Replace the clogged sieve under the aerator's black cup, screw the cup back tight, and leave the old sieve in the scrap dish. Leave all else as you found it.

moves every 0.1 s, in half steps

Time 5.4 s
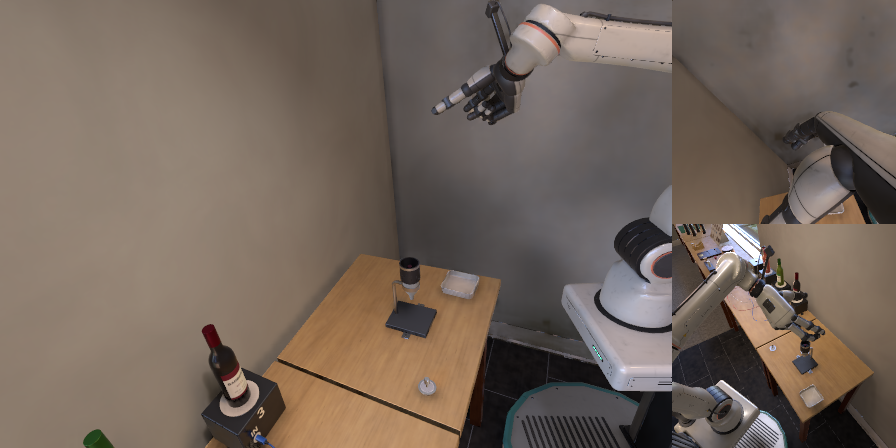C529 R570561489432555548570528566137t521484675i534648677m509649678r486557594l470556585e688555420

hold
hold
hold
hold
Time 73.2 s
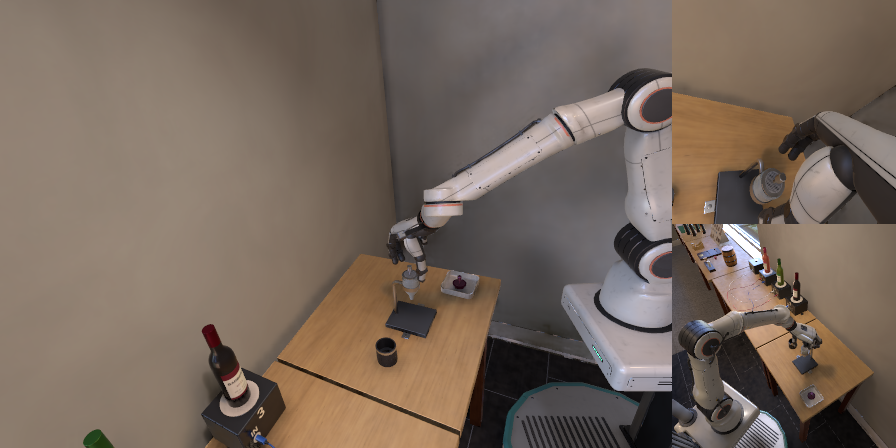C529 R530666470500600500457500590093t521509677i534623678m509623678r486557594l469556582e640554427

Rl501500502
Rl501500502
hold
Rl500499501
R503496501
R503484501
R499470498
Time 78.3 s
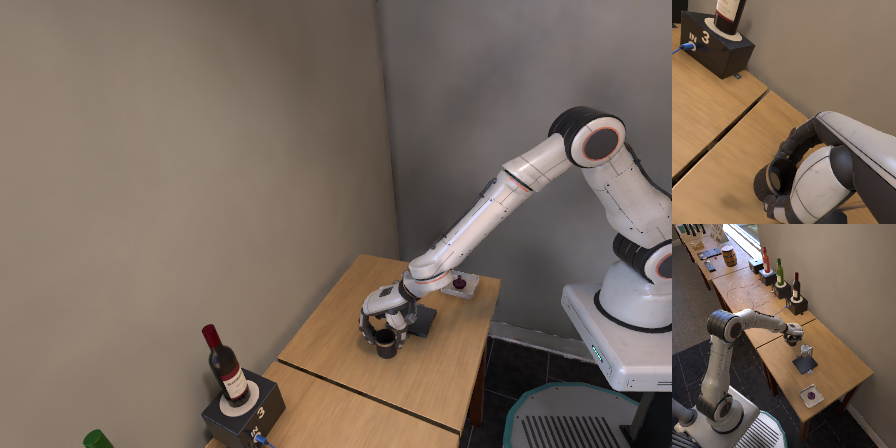C529 R505699436500600500411500546050t522527677i534599678m509597678r486558584l470558576e614566424

R504444503500472500500
R505454504499474498500r500501497l500501497
R505458504497476499500
R505462504498480501500i497480494r500502499
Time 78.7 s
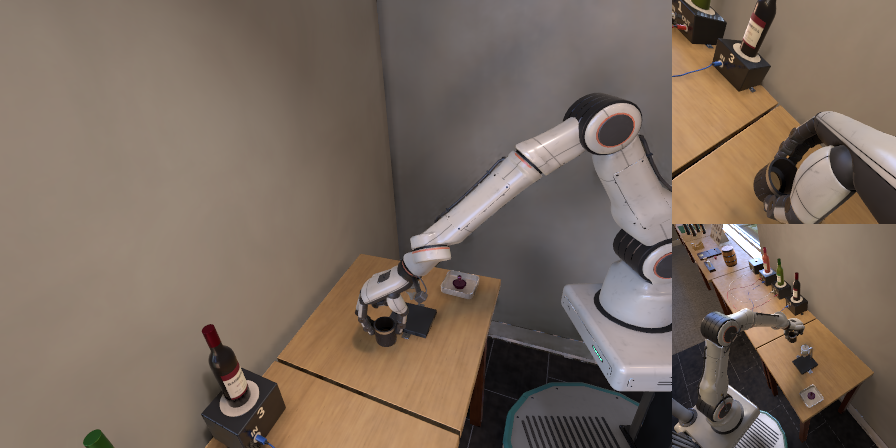C529 R505688436500600500404500527050t522527677i534599678m509597678r486559580l469559572e621562426

R505464504500480500500
R505466504499478498500r499502499
R505466504499478498500
R506464503498478501500
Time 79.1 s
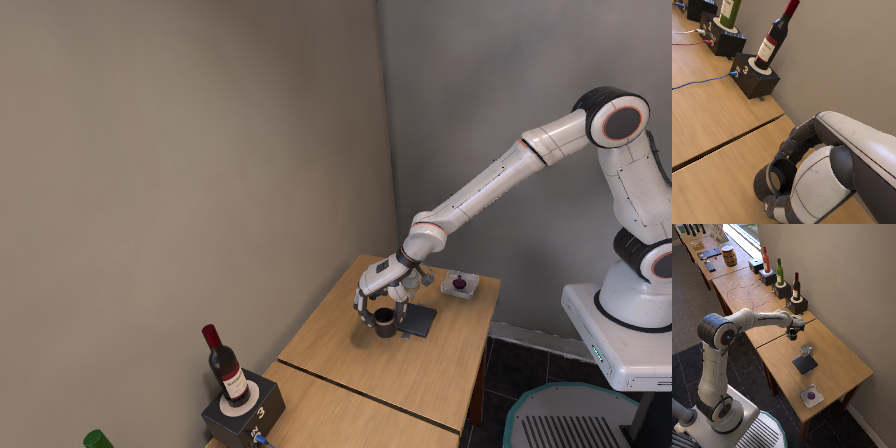C529 R506681437500600501401500511050t521527677i534598678m509597678r486561579l469559572e625560428

R507460505498474501500
R508456507499472498500
R509450511499468498500
R511446512498464501500
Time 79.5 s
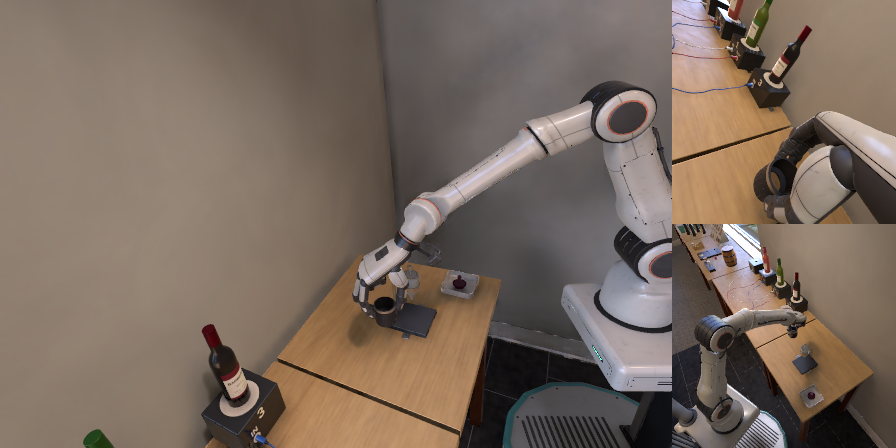C529 R507672439500600501400501491050t521527677i534598678m509597678r486561579l469559572e629558429

R513442516498460501500
R515446519499460498500
R517450523499462498500
R520454523499464498500
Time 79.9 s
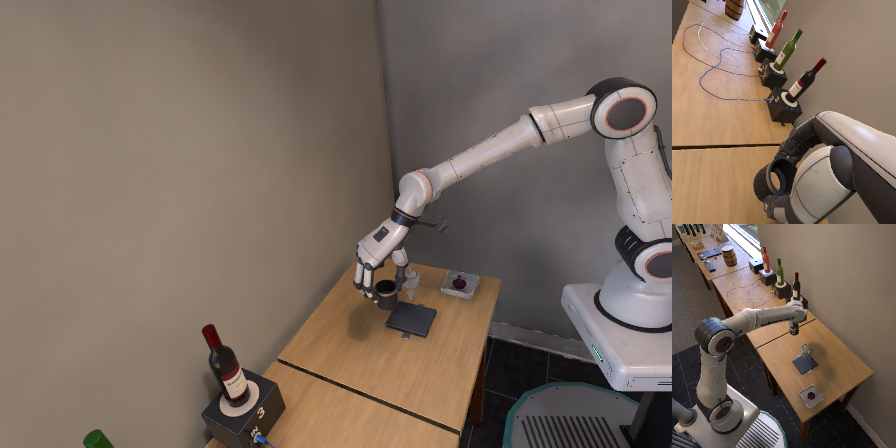C529 R509660442499600501408500462050t521527677i534598678m509597678r486561579l469559572e631558432

R524456530499462498500
R527462536498462497500
R531468540498462497500
R535476542499462498500
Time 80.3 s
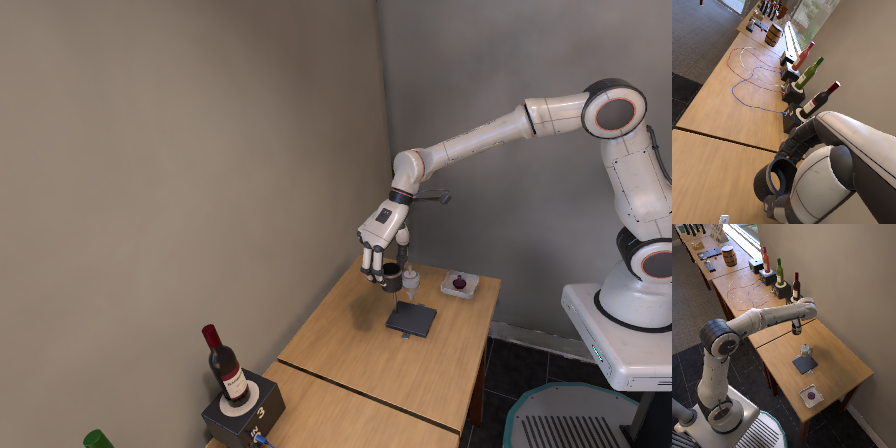C529 R514652449499600500422499437050t521527677i534598678m509597678r486561579l469559572e630559436

R538482548501462497500
R539488549500462496500
R541488553500462496500
R542490555500464496500
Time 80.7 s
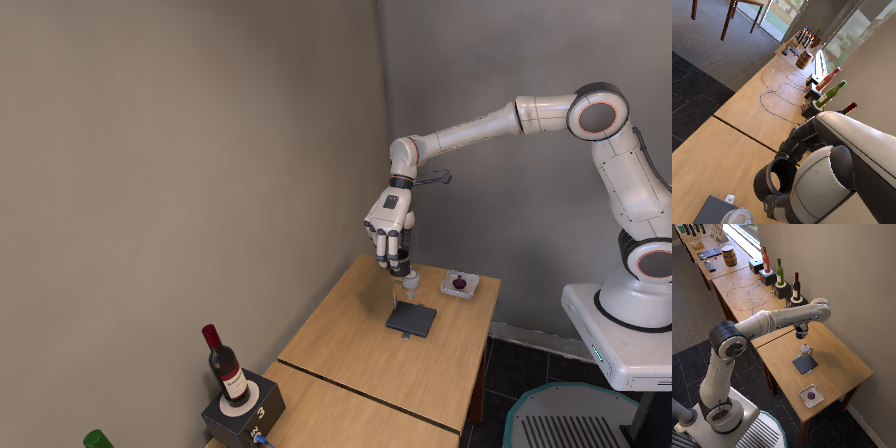C529 R522648459498600500444499417050t521527677i534598678m509597678r486561579l469559572e627561442

R542496555500464496500
R541506553502466495500t504541489
R531520540502472495500
R518528520500480496500
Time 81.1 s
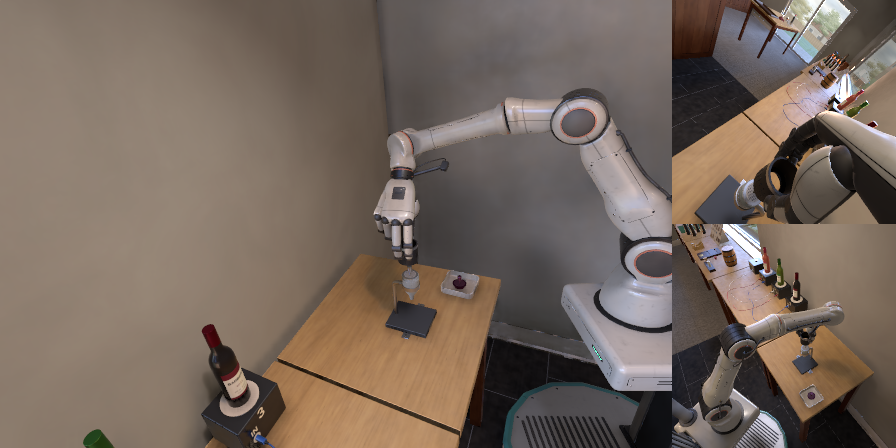C529 R530649470498600500466499406050t522527677i534598678m509597678r486561579l469559572e623565448

R510524506500488496500
hold
R504500500
hold
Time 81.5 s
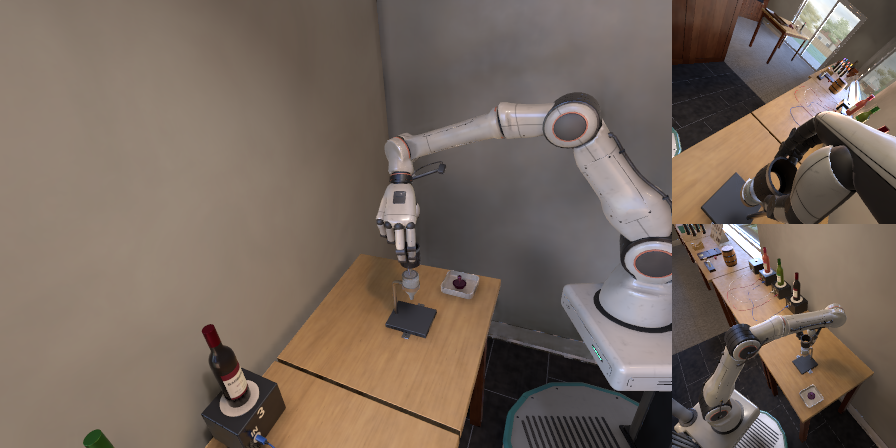C529 R531652470500600500471499404050t522527677i534598678m509597678r486561579l469559572e621566449

hold
hold
R501514497
R498528497
R497538495
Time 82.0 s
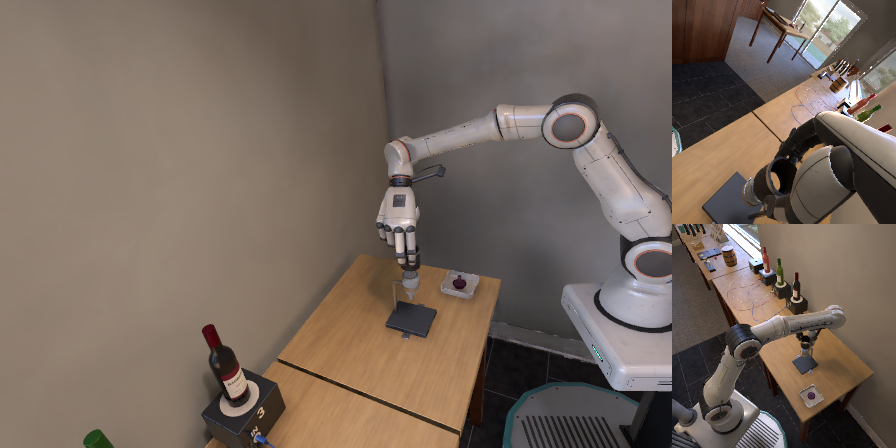C529 R530655470500600500471500404050t522527677i534598678m509597678r486561579l469559572e620567450

R498536497
R501528497
R504520500
R504516500
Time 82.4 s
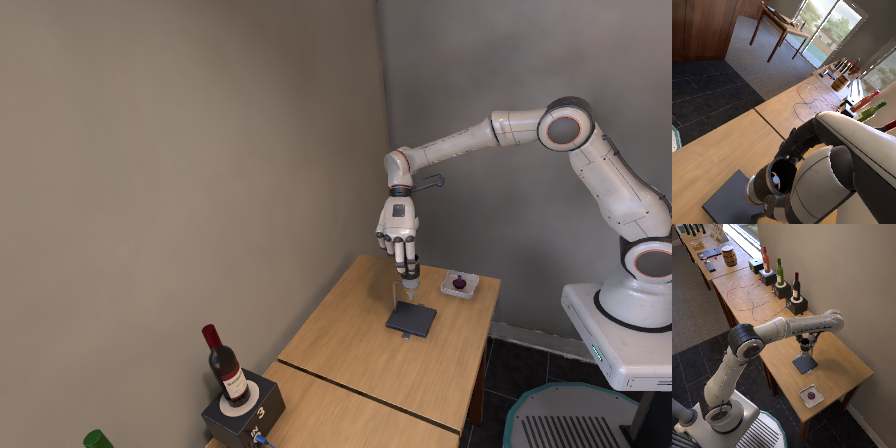C529 R530662470500600500471500404050t522527677i534598678m509597678r486561579l469559572e619568450

R503514501500506500500
R502508499500532500500
R503504501503562501500
R504504500501584502500
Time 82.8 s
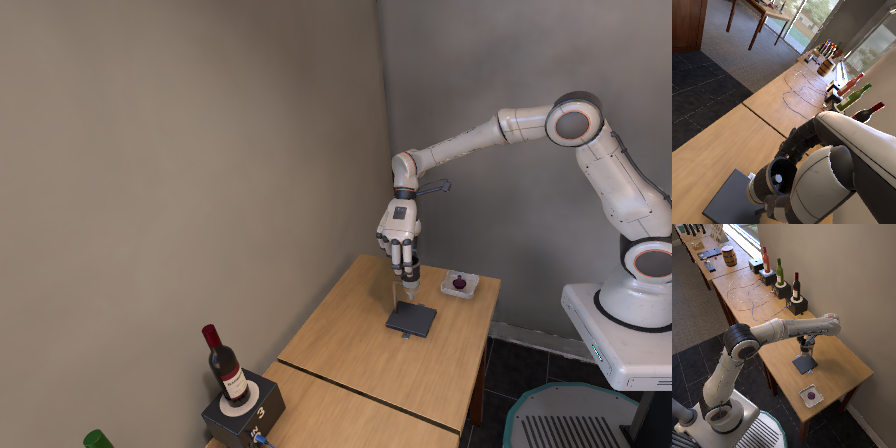C529 R530664470501600500449501414050t522527677i534599678m509597678r486561579l469559572e624564448

R504504500501592502500
R506504499501590502500
R506504499501586502500
R506504499501572502500
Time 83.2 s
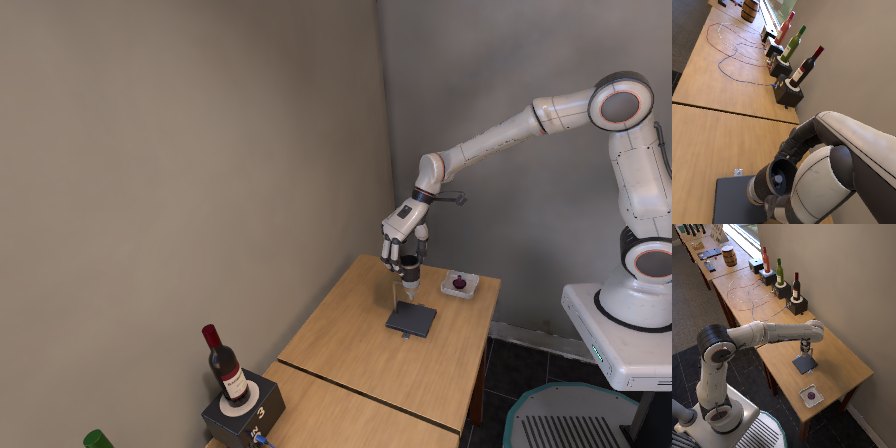C529 R530664470501600500407501464050t521527677i534598678m509597678r486561579l469559572e638556438

R507504496501562502500
R507504496501554502500
R507504496503548501500t506541489
R506504494502542499500
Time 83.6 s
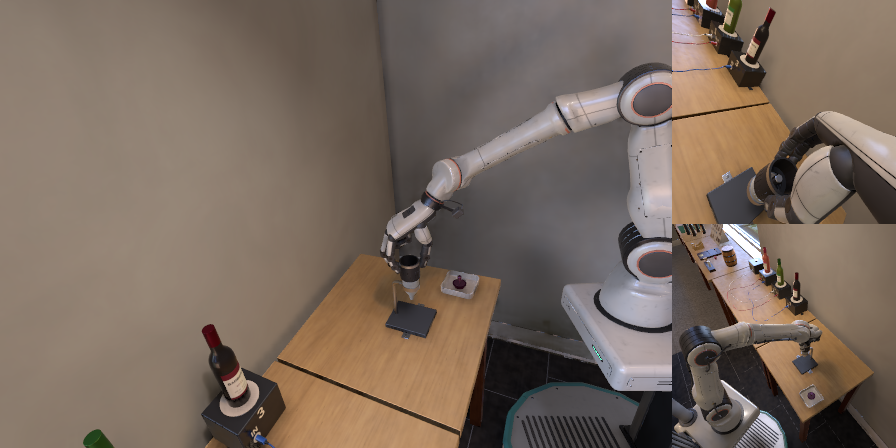C529 R530664471500600500400500506050t521528677i534599678m509598678r486561579l469559572e646553432

R506504494500538500500
R506504494500536500500
R506504494502534499500
R506504494502532499500
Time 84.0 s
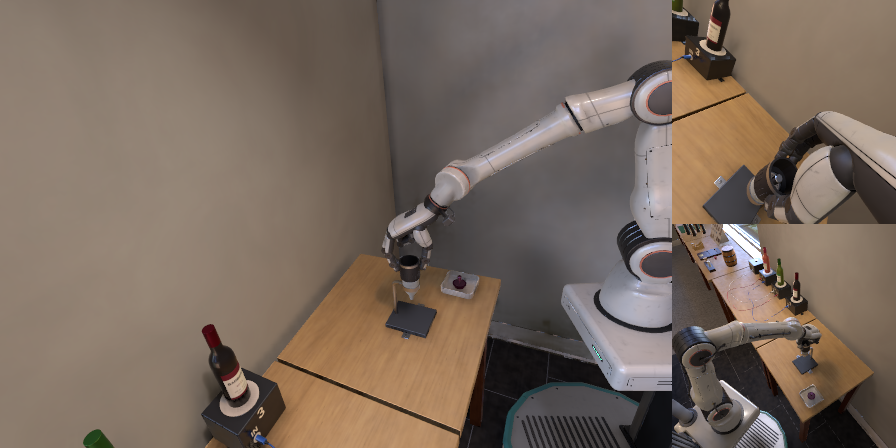C529 R530664471500600500405500532050t521528677i534599678m509598678r486561579l469559572e648553429

R506504494500532500500
R504504495500532500500
R504504495500536500500
R503504494500540500500
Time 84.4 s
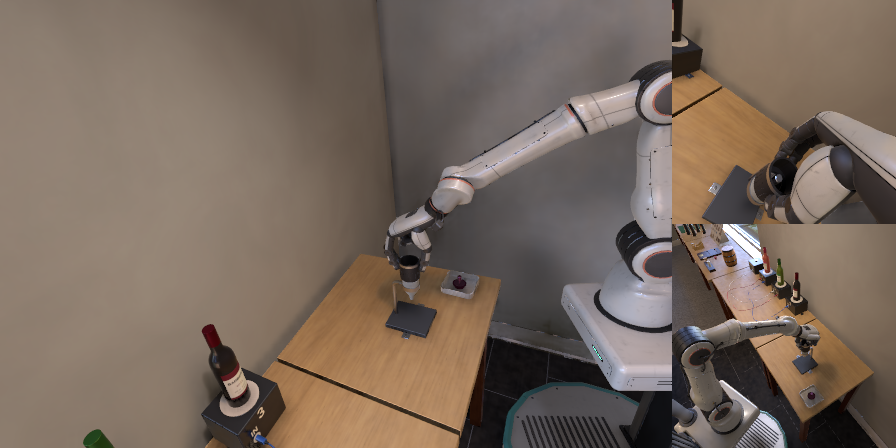C529 R530664471500600500416500555050t521528677i534599678m509598678r486561579l469559572e649553428

R503504494502544499500
R503504494501554497500
R502502495500564500500
R502502495500576500500t507540489i497478494
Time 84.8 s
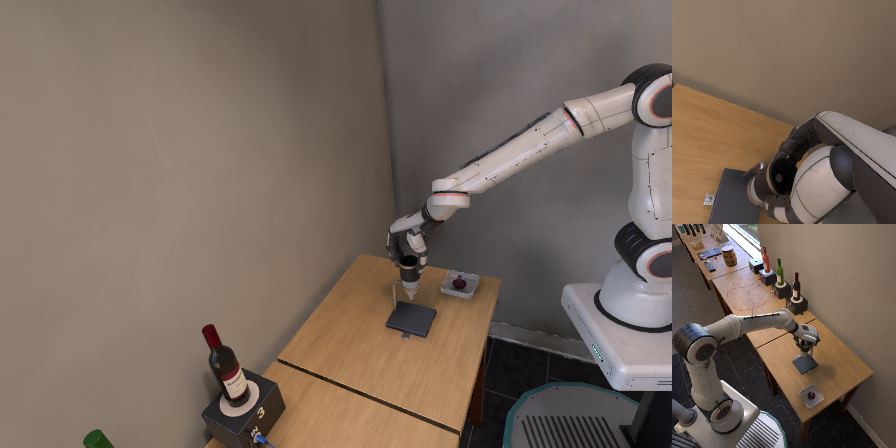C529 R530664471500600499444500583050t521528677i534599678m509598678r486561579l469559572e644553427

R502502495502588499500
R500502496502594499500
R500502496500600500500
R498502497499600498500
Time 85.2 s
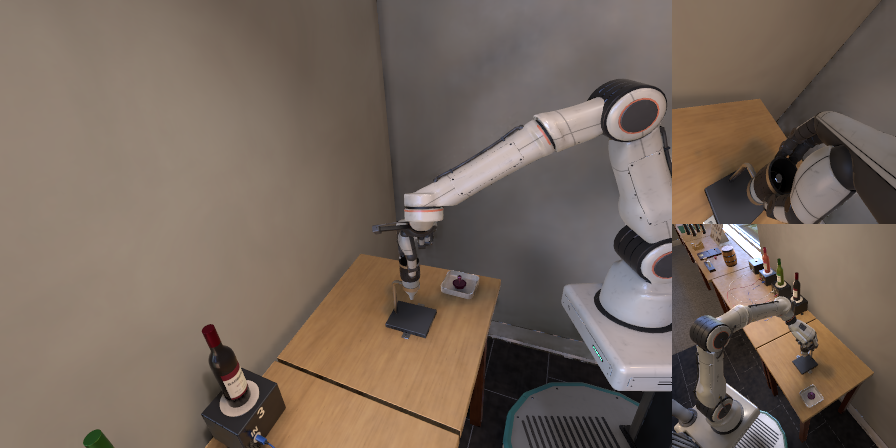C529 R531664471499600500511500599050t522528677i534599678m509598678r486561579l469559572e628559427

R496502497499602498500
R496500497499604498500
R497500499499604498500
R497502499500606500500
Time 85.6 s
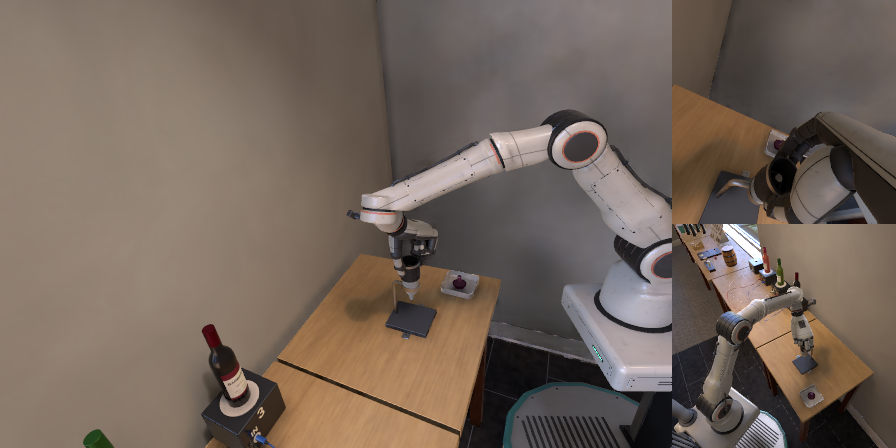C529 R531664470500600500578500563050t522528677i534599678m509598678r486561579l469559572e607571431

R498502501498604501500
R497502502498604501500
R497502504498604501500
R498500505498600501500
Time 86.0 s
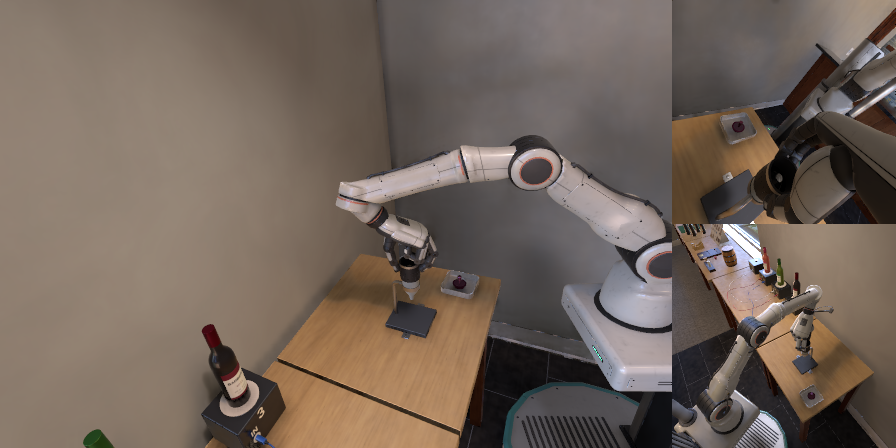C529 R531664470500600501599500489050t523528677i534600678m509598678r486561579l469559572e596584441

R498500505498586501500
R501500506498564501500t504539489
R501500506499534503500
hold
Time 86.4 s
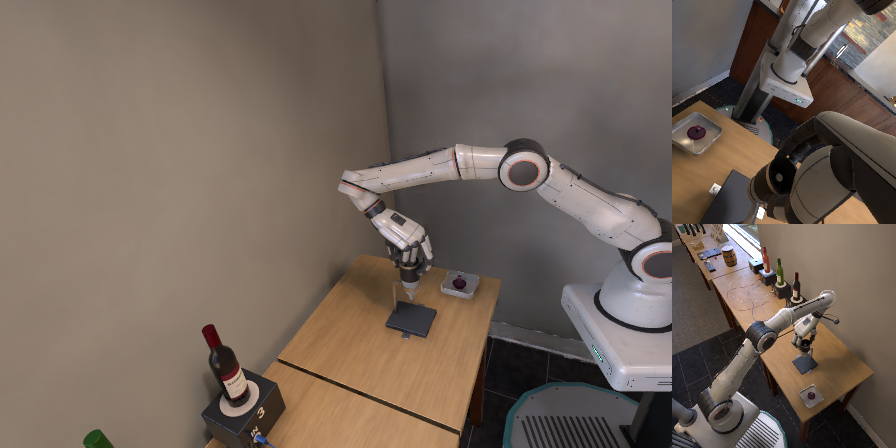C529 R531664469501600500583499445050t522528677i534600678m509598678r486561579l469559572e596587447

hold
Rt503534491i497481495m500483494
R501500506500502500500t501514498i499492499m500493498
Rt500499500i500501500m500500501
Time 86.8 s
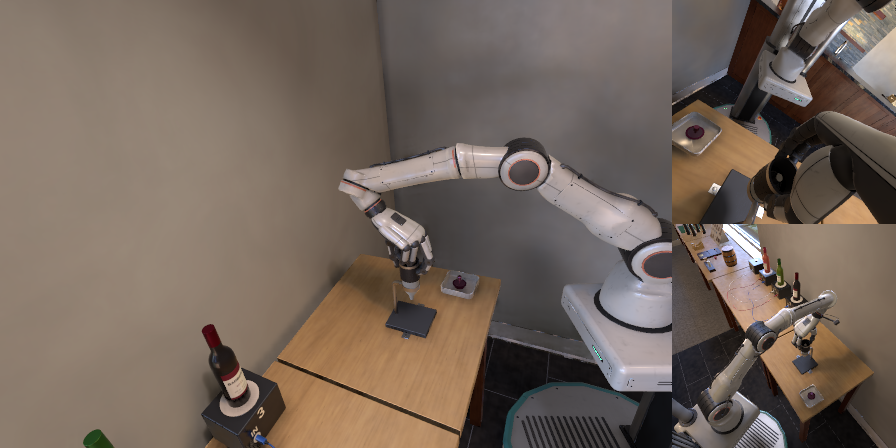C529 R531664470501600500583499444050t522528677i534600678m509599678r486561579l469559572e596587448

R501500506501502502500t500499500m500501500
Rt501498500i500501500m500501500
R503500505501494502500t501498500i500501500m500501499
R502500503500468500500t501496500i500503500m500503500r500500501l500500501
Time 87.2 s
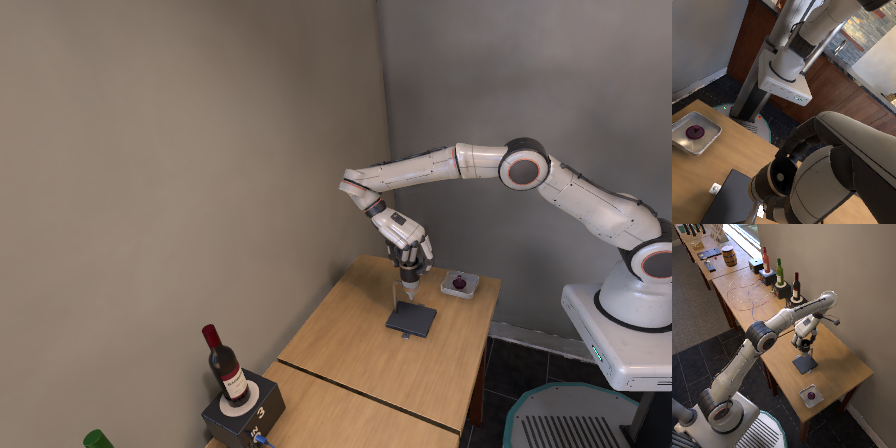C529 R531665470500600500583500445056t522526677i534603678m509602679r486561579l469559572e596587448

R502498503500438500500t499495500i500508499m500509499r500496504l500499502
R502498499503416501500t499498500i500506500m500509499r500497509l501497507
R503496498503400501500t499500500r500499506l502496507
R503496498502394499500m500501500r500500504l501498507
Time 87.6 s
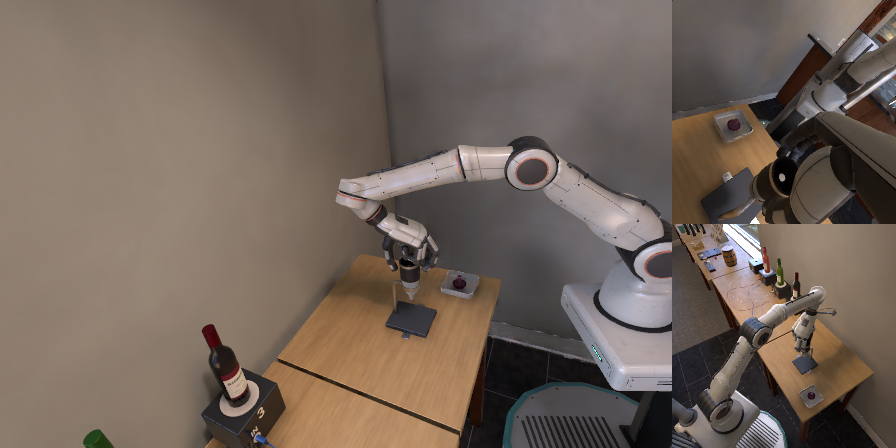C529 R531665471499600499600501500067t522522677i534610678m509612678r486558587l469556578e597583440

R502496499503394498500m500498500r500500503l501499505
R502496499503394498500t500501500l500501504
R502494499502396499500r500500503l501500503
R503494501503396501500r500500503
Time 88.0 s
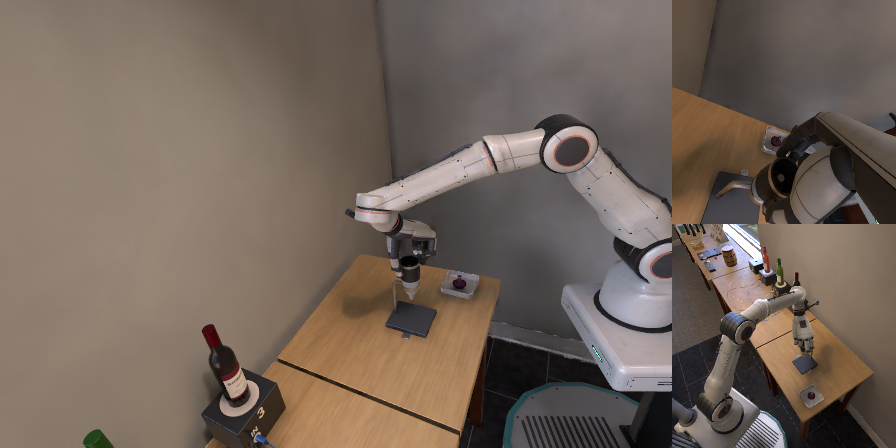C529 R531665471501600499570500572066t522523677i534610678m509610678r486558590l470556584e609570430

R502496499503396501500r500500503
R503496496501398502500
R503496498501400502500
R504496500501400502500
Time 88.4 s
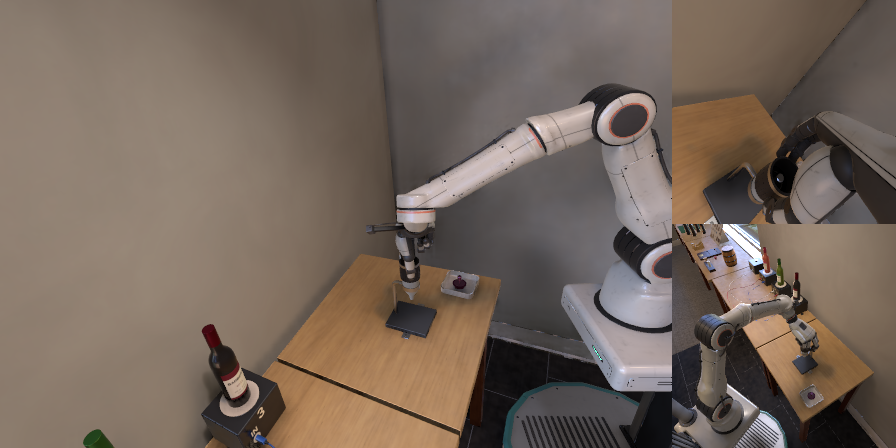C529 R531665470501600499500501600065t522523677i534610678m509610678r486558593l470555585e629558427

R504496500501404502500
R503496501500414504500
R503496501499426503500
R504496500499434503500
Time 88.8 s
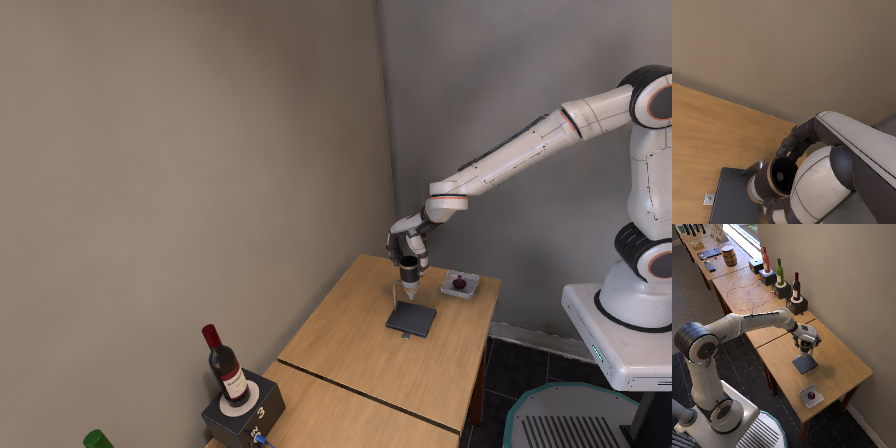C529 R531665470502600500438501579065t522523677i534610678m509610678r486558593l470555585e645553427

R503496501499446503500
R503496501499456503500
R501496502499462503500
R501496502499466503500
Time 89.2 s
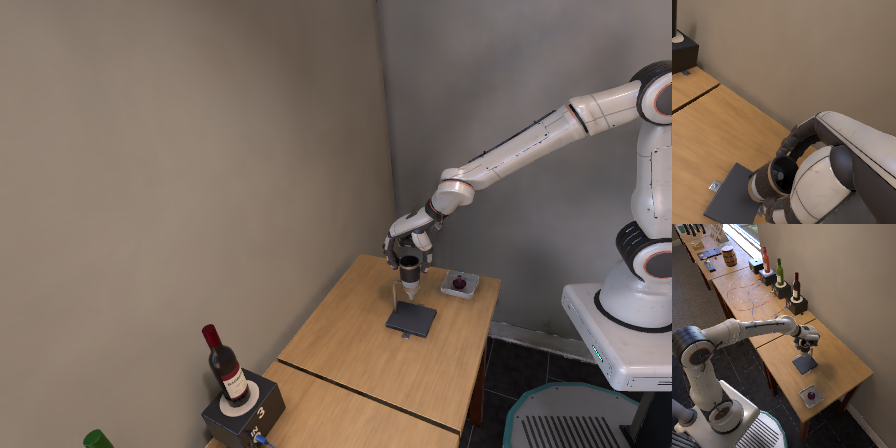C529 R531664470501600500414501551065t522523677i534610678m509610678r486558593l470555585e649553428

R503498501498468501500
R503498501498470501500
R501498502498470501500
R500498500498468501500
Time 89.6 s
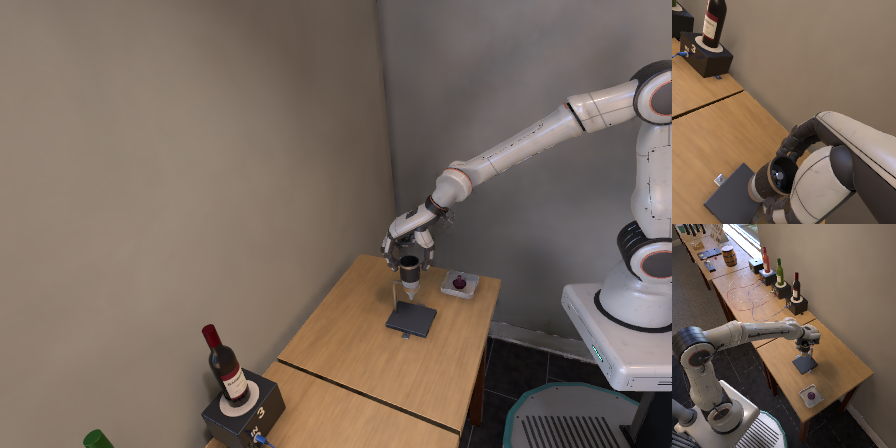C529 R531664470501600500404501530065t522523677i534610678m509610678r486558593l470555585e649553429

R502498499498464501500
R502498499498462501500
R501498502498460501500
R501498502498454501500
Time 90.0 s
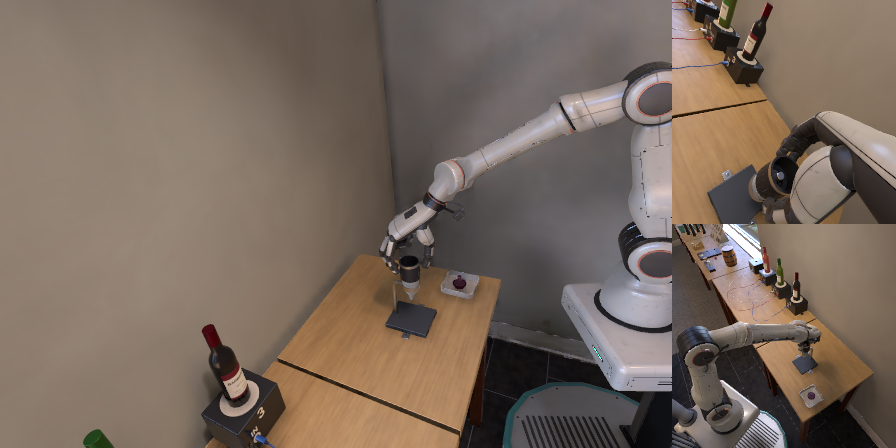C529 R531664470501600501400501501065t522523677i534610678m509610678r486558593l470555585e646553432

R500496500498448501500
R502498499498438501500
R501500502497428499500
R501500502497418499500
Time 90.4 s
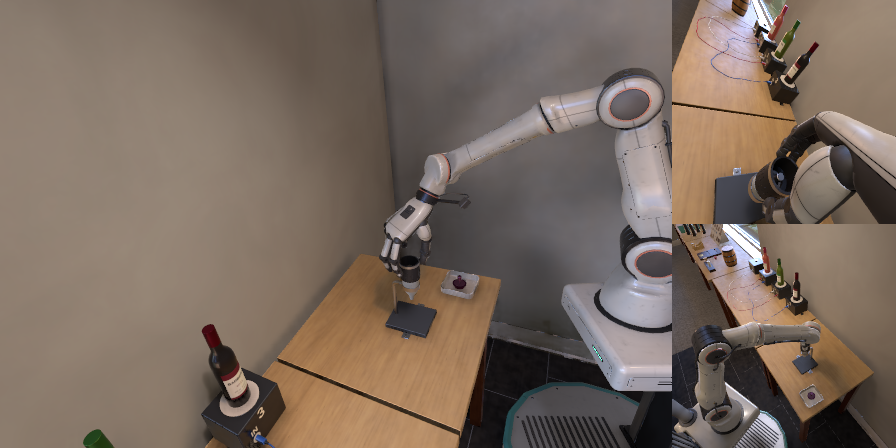C529 R531664470500600501410500456065t522523677i534610678m509610678r486558593l470555585e638556439

R501500502497408499500
R503498501498408497500
R503498501498418497500
R503500501498436497500
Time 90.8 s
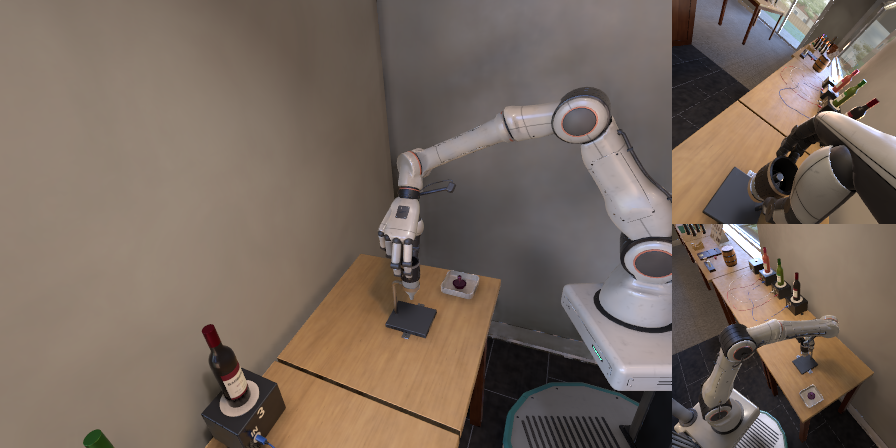C529 R531664470498600501458500409065t522523677i534610678m509610678r486558593l470555585e623565449

R503500501498468497500
hold
hold
hold
